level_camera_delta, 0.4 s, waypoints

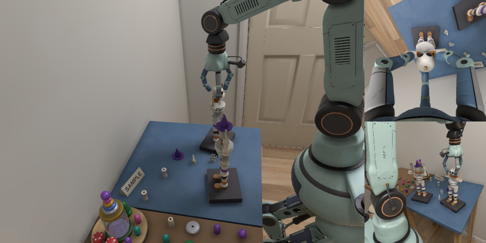R 91 486 856, 1 100 0, -88 1 -48, 52, tips 0 -34 146, 29 17 146, -29 17 146. Base. Camera 1549, -5 59 81, 100 8 0

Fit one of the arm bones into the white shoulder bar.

R493440493500502500483t500511500i490494500m509495500
